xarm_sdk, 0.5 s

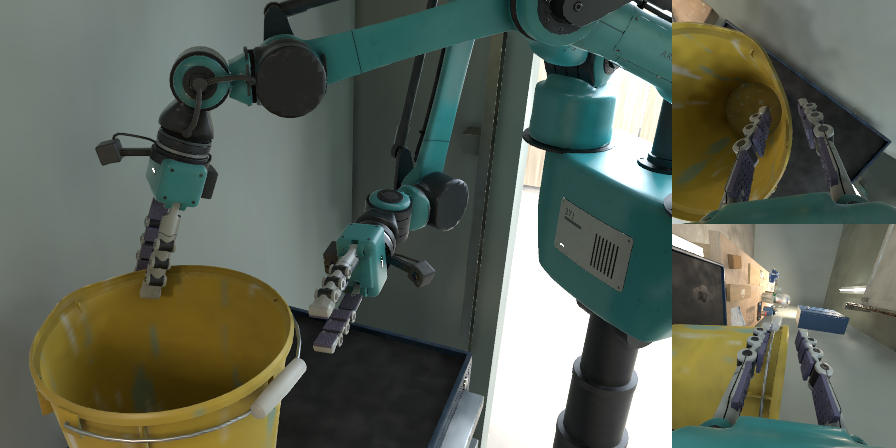R 674 207 1217, 65 76 -6, 10 -1 99, 36. L 848 33 1221, 34 2 -94, 5 -100 0, 40. Camera 891 794 1652, -32 -83 -45, -93 36 0
right.set_servo_cartesian([673.8, 206.7, 1217.1, 93.4, -4.7, 139.1])
right.set_gripper_position(263)
left.set_servo_cartesian([848.3, 33.4, 1220.8, -179.8, -20.0, 2.7])
left.set_gripper_position(291)

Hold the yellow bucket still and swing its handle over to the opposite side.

right.set_servo_cartesian([676.8, 207.0, 1217.3, 93.4, -4.6, 139.1])
left.set_servo_cartesian([850.0, 34.1, 1213.8, -179.8, -20.1, 2.7])
left.set_gripper_position(0)
